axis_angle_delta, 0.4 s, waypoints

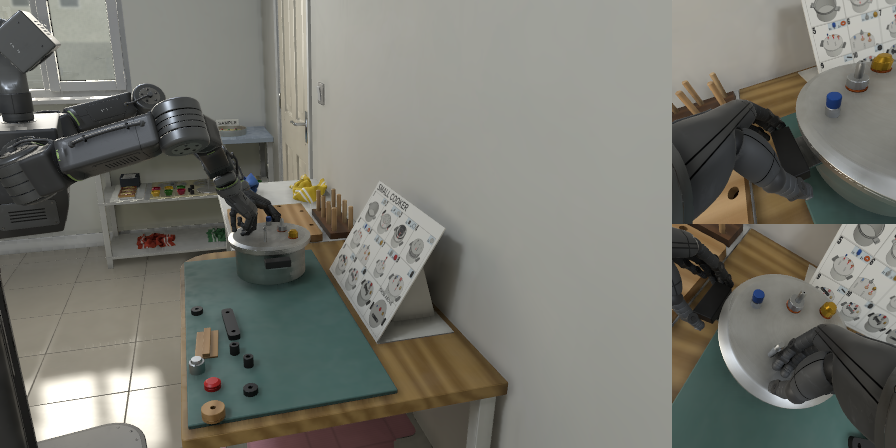R 519 -49 134, -22 28 -94, 88 -35 -31, 11, tips 12 28 105, 20 51 105, 6 51 105, -8 34 55, -18 33 50. L 615 59 93, -8 -49 -87, -99 16 0, 71, tips 13 2 105, 17 -83 106, 4 -81 105, -11 -82 102, -23 -82 89. Base. Camera 184 -1386 624, 40 86 -33, 91 -42 0

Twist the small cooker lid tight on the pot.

right position: 0.0 0.0 0.0; rotation: -0.15 -0.34 0.93 0.1; thumb: 0.0 0.0 0.0; index: 0.0 0.0 0.0; middle: 0.0 0.0 0.0; ring: 0.0 0.0 0.0; little: 0.0 0.0 0.0
left position: 0.0 0.0 0.0; gripper: 5.9; thumb: 0.0 -0.8 0.0; index: 0.0 0.7 0.0; middle: -0.1 0.2 0.0; ring: 0.0 0.8 0.0; little: 0.0 0.5 0.2
base: 0.0 0.0 0.0
